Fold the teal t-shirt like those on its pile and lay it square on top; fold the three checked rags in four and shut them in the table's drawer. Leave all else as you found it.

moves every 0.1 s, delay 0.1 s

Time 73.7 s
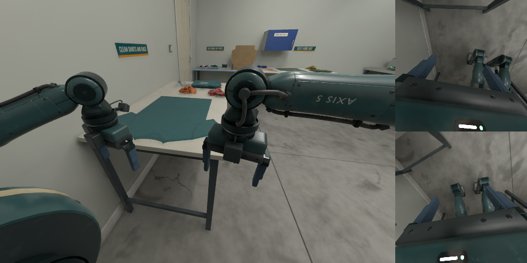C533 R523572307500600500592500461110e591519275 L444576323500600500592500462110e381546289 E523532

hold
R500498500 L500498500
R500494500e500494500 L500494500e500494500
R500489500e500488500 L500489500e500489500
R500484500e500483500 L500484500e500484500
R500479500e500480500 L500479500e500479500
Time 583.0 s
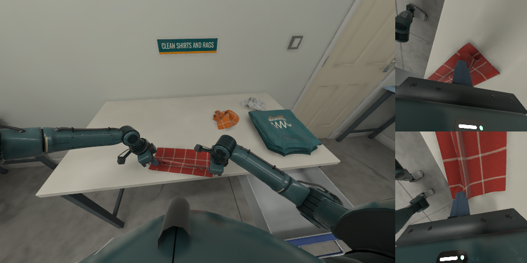C543 R518642332486597518511484598000e586604280 L452642341523597509462501593000e396550288 E493543

R500509501498500499500 L500509501501508504500
R500505500499500499500 L500506500
hold
L500500500
hold
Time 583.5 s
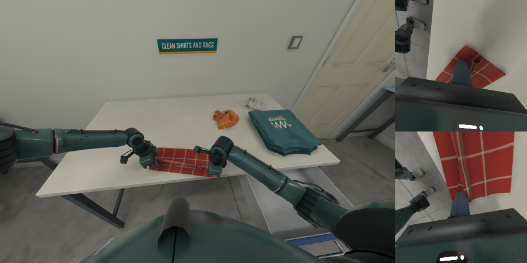C543 R518646333488598516511486598000e584604281 L452645341519598508471498596000e399552290 E493543

hold
R500501500 L500500500
R500502500 L500501500
L500502500
R500502500 L500502500
R500502500 L500502500
R500502500 L500502500
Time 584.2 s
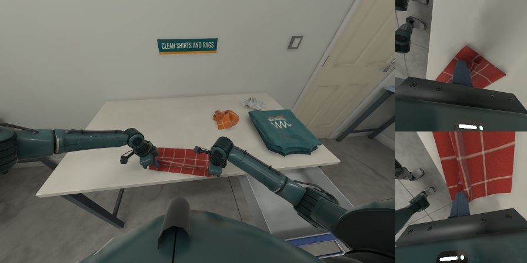C543 R518646333488598516511486598000e584604280 L452646341519598508471498596000e399552290 E493543

R500502500 L500502500
R500502500 L500502500
L500502500
R500502500 L500502500
L500502500
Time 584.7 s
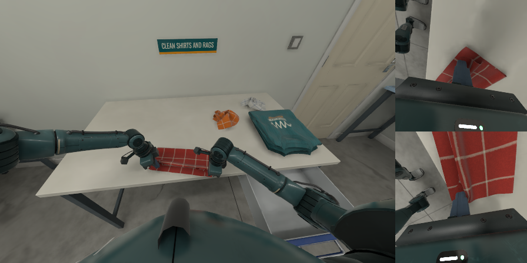C543 R518647333488598516511486598000e584604280 L452647341519598508471498596000e399553290 E493543

R500502500 L500502500
R500502500 L500502500500501500500
L499502500500502500500
R500502500 L498502499500503500500
L497502499500505500500
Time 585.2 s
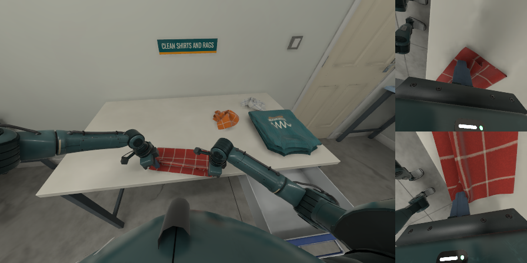C543 R518648333488598516511485598000e584604280 L452647342519598508472498596000e399553290 E493543

L496502499500506500500
L494502499500507500500
L493502499499509500500
L493502498499510500500
L493502498500510500500
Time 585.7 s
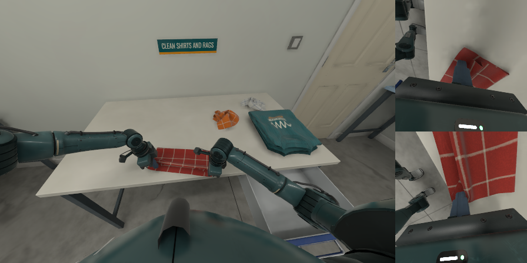C543 R518648333488598516511485598000e584604280 L450647341521598505484498599000e398554289 E493543

L492502499500510501500
L492502499500510501500
L492502499500510500500
L492502498500509500500
L493502498499508501500
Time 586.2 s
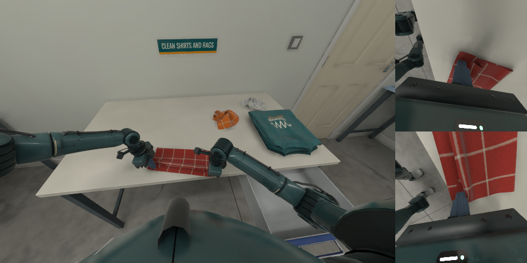C543 R518648333488598516511485598000e584604280 L447647341521598502500498600000e397555288 E493543

L494502499499506501500
L495502499500505500500
L496502499500504500500
L497502499
hold
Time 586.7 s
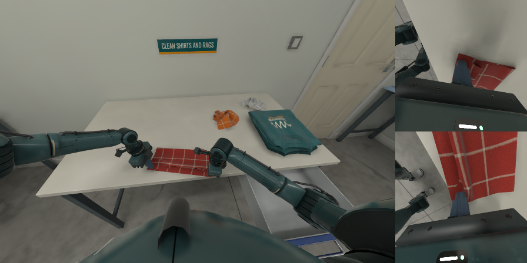C543 R518648333488598516511485598000e584604280 L445647340521598499513498599000e396555287 E493543

L497502500500501501500
hold
L498502500
hold
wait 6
R501503500500499500500
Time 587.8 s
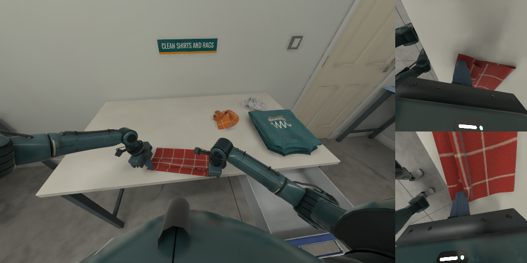C543 R518648333488598516511485598000e584604280 L445647340521598499515498599000e396555287 E493543

R502502500500498500500 L497502500499501500500
R503502500499496500500
R505502500499495500500 L497502500500502500500
R506502500500494499500 L496502500500503501500
R506502500500493499500 L495502500500503501500
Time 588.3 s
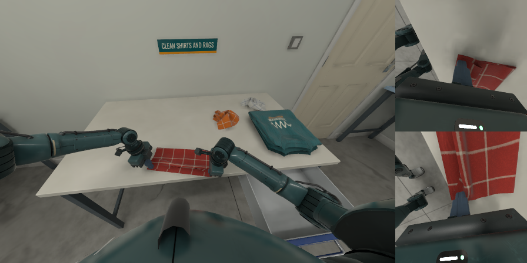C543 R519648333486598515505486599000e585604280 L444647340522598498517498599000e396556287 E493543

R506502500500492500500 L496502500500503500500
R506502500500492500500 L496502499500503500500
R506501499500493499500 L496502499500503501500
R505501500500494499500 L496502500
R504501500500494500500 L496502500500502500500
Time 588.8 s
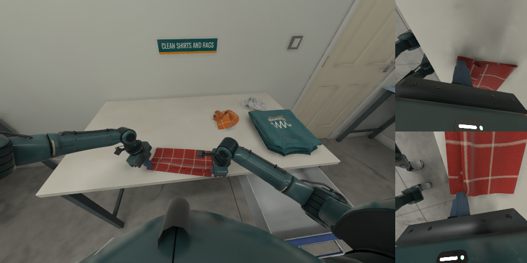C543 R521648333485598513492486599000e589602280 L443647340521598498522498598000e396556287 E493543

R503501500500495500500 L497502500500502500500
R503502500
R502502500500499500500
L499502499
hold
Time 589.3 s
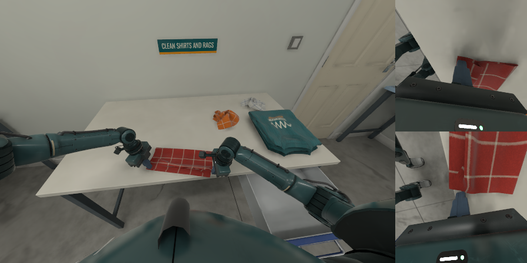C543 R522648332484598512485485598000e590601280 L442647340521598497524497597000e396556287 E493543

hold
R501497501499502498500
R501491501498505496500
R497487500498508496500
R495488500497510495500
R493492500497511495500
